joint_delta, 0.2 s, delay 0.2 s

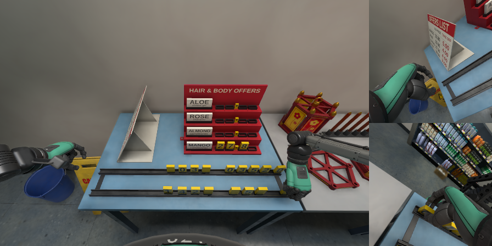R joints 53 62 -87 79 90 -92 -163, 307 -415 61, 1 1 -100, -100 1 -1, 16, tips 15 31 124, 24 62 125, 7 61 125, -10 40 66, -22 39 59. L joints 58 102 -91 128 39 -33 55, 346 378 186, 0 0 -100, -100 0 0, 5, tips 15 -39 124, 21 -82 125, 6 -37 72, -10 -40 66, -22 -39 60. Torso joints 428. Base. Head 0 46. Camera 82 0 669, 69 0 -72, 0 -100 0

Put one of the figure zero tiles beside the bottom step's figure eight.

R496495499493498506497489t501508497i499496498m499496498r500500499l500499500 L500500500500500500500499t500499499i500500500m500500500r500499499l500500500 B500500500
